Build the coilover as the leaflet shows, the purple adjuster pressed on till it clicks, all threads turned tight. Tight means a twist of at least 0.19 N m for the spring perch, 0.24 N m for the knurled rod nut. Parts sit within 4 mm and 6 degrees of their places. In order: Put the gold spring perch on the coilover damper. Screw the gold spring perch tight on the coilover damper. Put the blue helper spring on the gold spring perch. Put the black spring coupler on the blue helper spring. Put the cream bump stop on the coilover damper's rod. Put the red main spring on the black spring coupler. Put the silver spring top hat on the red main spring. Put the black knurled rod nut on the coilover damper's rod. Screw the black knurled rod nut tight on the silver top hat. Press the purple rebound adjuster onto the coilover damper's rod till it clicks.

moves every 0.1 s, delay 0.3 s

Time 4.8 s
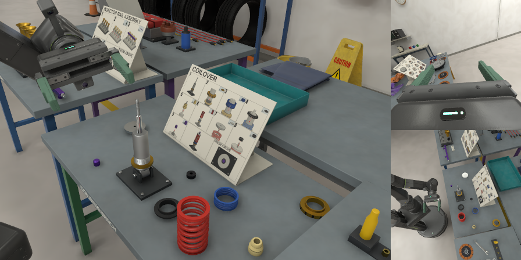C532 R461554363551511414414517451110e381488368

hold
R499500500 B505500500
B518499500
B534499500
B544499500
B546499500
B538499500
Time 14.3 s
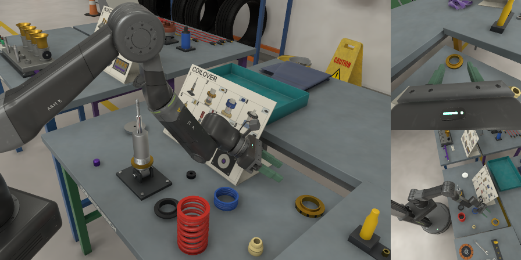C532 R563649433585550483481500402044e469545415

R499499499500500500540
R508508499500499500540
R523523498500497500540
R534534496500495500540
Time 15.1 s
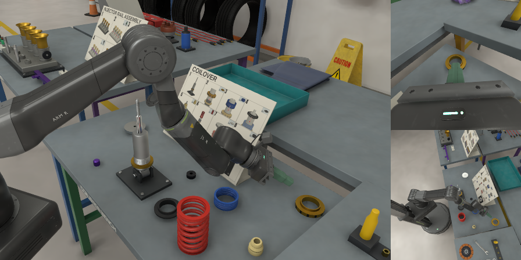C532 R575660432585551487485500401000e475555413

R505504499500499499540
R500499500500500499540
R498498500500500500540
R498498500500500500529
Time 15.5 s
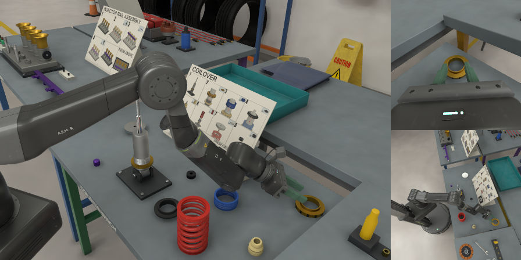C532 R583668431586550491490500401041e480568410

hold
hold
R501500499
R507506499
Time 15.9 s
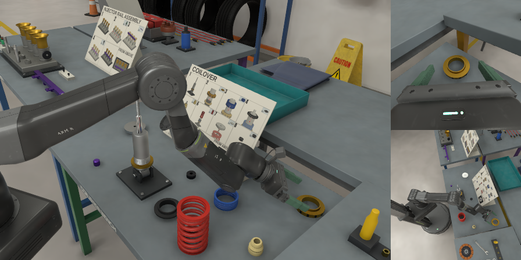C532 R583668431586550491490500401110e480569410

R514513498
R516516498
R514515498
R510512498
R506510499
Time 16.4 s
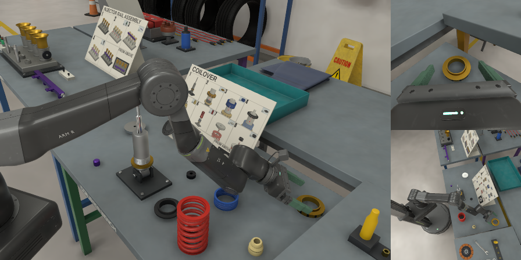C532 R587671431586550491489500401110e481574410

R502505500
hold
hold
hold
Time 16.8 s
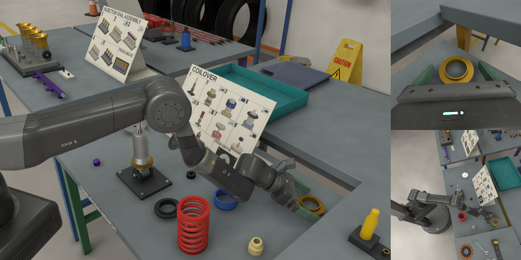C532 R592678430586550491490499401110e483583410

R499499499501500500460
R499499499501500500460
R499498499500500500460
hold
hold
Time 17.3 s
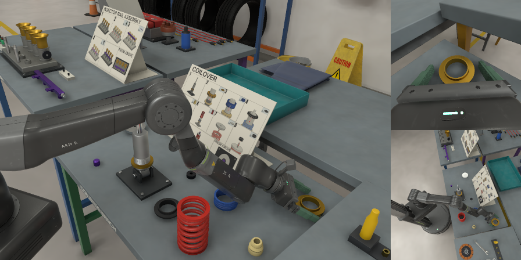C532 R592678431586550491490500401110e483584409

R499499499500500500460
R499499499500500500490
R499499499500500500490
R499499500500500500490
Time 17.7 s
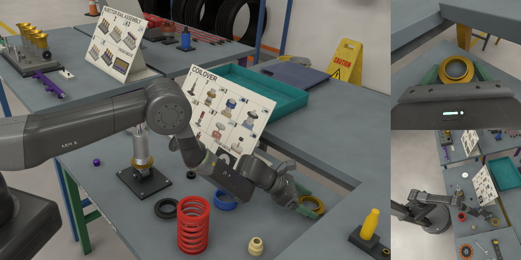C532 R592678431586550491490500401085e483583409

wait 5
R493478500
R486457500500499500500
R472451501500497499500
R459461503500496500500
R453465504500496500500
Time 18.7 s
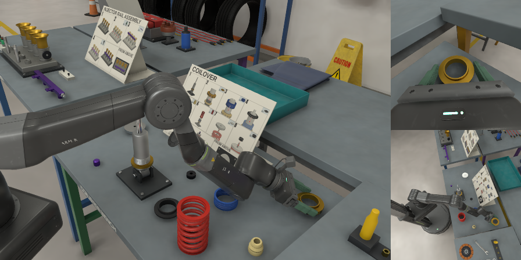C532 R590672431586550491490500401085e483580409

R451466504500495500500
R450467504500495500500
R450467504500496500500
R450467504500496500500
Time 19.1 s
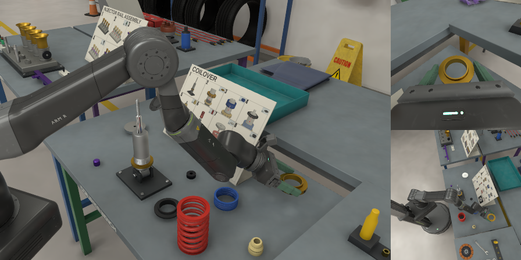C532 R573656432587550496496500400085e476555408

R450467504500495500500
R450466504500495500500
R451467504500495500500
R450467505500495500500
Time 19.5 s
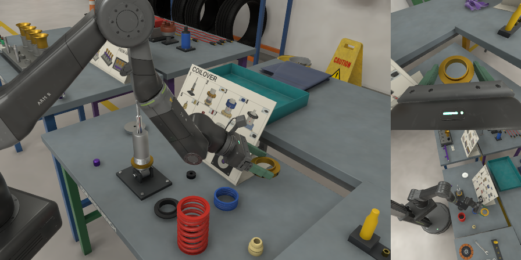C532 R554644434587550502502500400085e465535407

R450468505500496500500
R449468506500496500500
R449469506500495500500
R449470506500495500500
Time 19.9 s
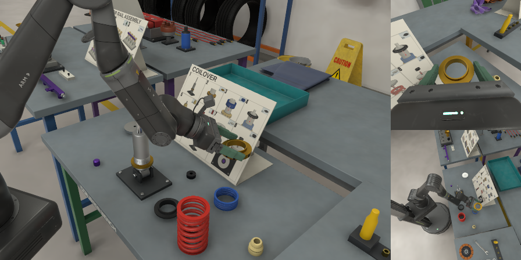C532 R532630436586550508509500400085e451518405

R448471506500495500500
R447472508500495500500
R447473509500494499500
R446475510500494499500
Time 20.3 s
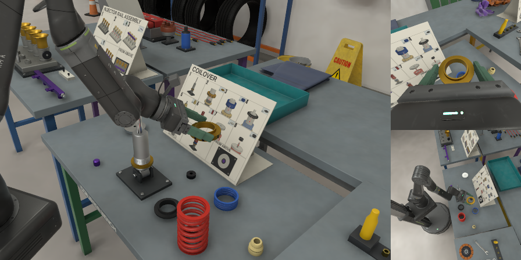C532 R507615439585550515517500401085e433504403

R446477511500494500500
R445479512500494500500
R445482513500494500500
R444486515500494500500
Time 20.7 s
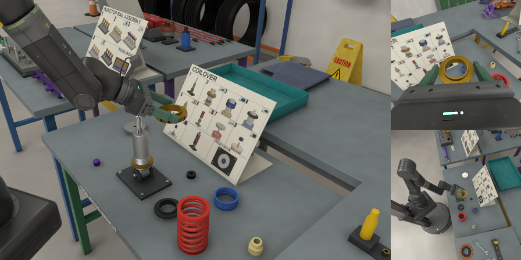C532 R487605443584550521524500403085e413494399

R446490516501494500500
R456494515501494500500
R469497511500495500500
R484499506
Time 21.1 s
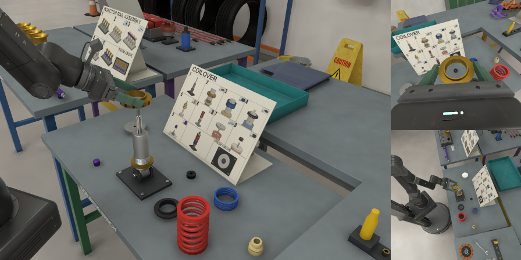C532 R463598449582550528533500405085e394489394

hold
R500500501
hold
hold
